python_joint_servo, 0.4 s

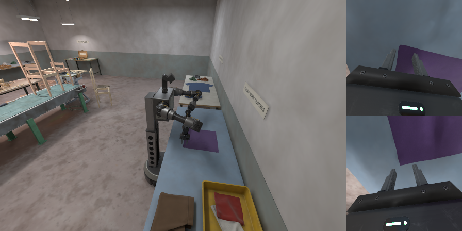R joints 85 24 -126 132 -63 -28 103, 320 -203 64, 0 0 -100, 100 -1 0, 45. L joints 82 24 -122 130 -66 -27 102, 326 192 61, 0 0 -100, 100 -2 0, 45. Torso joints 814. Base. Camera 372 -1493 1180, -13 85 -50, 99 16 2
right.servo_j([1.477, 0.422, -2.193, 2.302, -1.104, -0.490, 1.804])
right.gripper.move(0.045)
left.servo_j([1.438, 0.416, -2.127, 2.271, -1.157, -0.477, 1.772])
left.gripper.move(0.045)
torso.move(0.814)
base.move(0.000, 0.000, 0.000)

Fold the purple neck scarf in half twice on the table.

right.servo_j([1.366, 0.441, -2.194, 2.200, -1.068, -0.554, 1.699])
left.servo_j([1.343, 0.415, -2.147, 2.162, -1.103, -0.533, 1.654])
